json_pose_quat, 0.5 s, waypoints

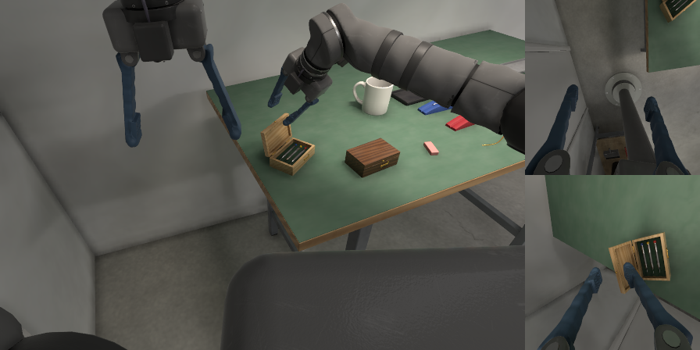R 738 109 133, 44 35 -83, -57 -60 -55, 42. L 417 260 288, 0 0 -100, 6 -100 0, 124. Camera 42 143 529, 76 3 -65, 0 -100 -4
{"right": {"position": [0.738, 0.109, 0.133], "rotation": [0.254, -0.884, 0.366, -0.142], "gripper": 0.042}, "left": {"position": [0.417, 0.260, 0.288], "rotation": [0.001, 1.000, 0.030, 0.000], "gripper": 0.124}}

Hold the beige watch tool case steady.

{"right": {"position": [0.744, 0.111, 0.084], "rotation": [0.262, -0.882, 0.366, -0.142]}}
